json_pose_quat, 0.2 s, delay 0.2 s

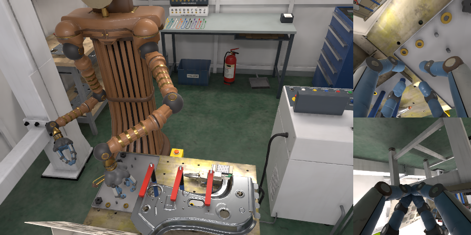R 467 -280 -6, 58 58 -58, -7 74 67, 6, tips 0 -14 178, 11 -2 178, 1 11 178, -10 -1 179. L 757 201 146, -1 19 -98, -3 -98 -19, 46, tips 0 33 179, 33 0 179, 0 -33 179, -33 0 179. Base. Camera 1513 615 1233, -78 -12 -62, -12 99 -5
{"right": {"position": [0.467, -0.280, -0.006], "rotation": [0.296, 0.079, 0.884, 0.353], "gripper": 0.006, "thumb": [0.000, -0.014, 0.178], "index": [0.011, -0.002, 0.178], "middle": [0.001, 0.011, 0.178], "ring": [-0.010, -0.001, 0.179]}, "left": {"position": [0.757, 0.201, 0.146], "rotation": [0.097, -0.995, 0.013, 0.007], "gripper": 0.046, "thumb": [0.000, 0.033, 0.179], "index": [0.033, 0.000, 0.179], "middle": [0.000, -0.033, 0.179], "ring": [-0.033, 0.000, 0.179]}, "base": [0.000, 0.000, 0.000]}

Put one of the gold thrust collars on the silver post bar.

{"right": {"gripper": 0.000, "thumb": [0.000, -0.012, 0.177], "index": [0.007, -0.003, 0.177], "middle": [0.001, 0.008, 0.176], "ring": [-0.006, 0.000, 0.177]}, "left": {"position": [0.775, 0.244, 0.087], "rotation": [0.136, -0.991, -0.003, 0.002]}}
